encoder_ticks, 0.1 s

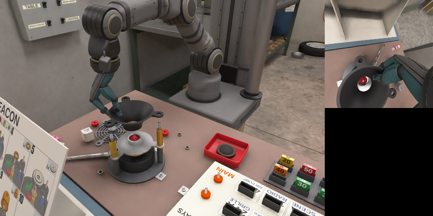R joints 8 33 17 61 -14 86 68, 546 38 153, -26 46 -85, 42 -74 -53, 0, tips 13 36 104, 20 43 105, 5 43 104. Torso joints 488. Base. Camera 852 441 470, -65 -55 -52, -64 77 -2
2135,2426,2247,2739,1888,3021,2823,0,13,36,104,20,43,105,5,43,104,488,0,0,2048

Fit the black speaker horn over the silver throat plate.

2139,2431,2247,2757,1891,3002,2818,0,19,73,79,14,22,94,3,28,93,488,0,0,2048
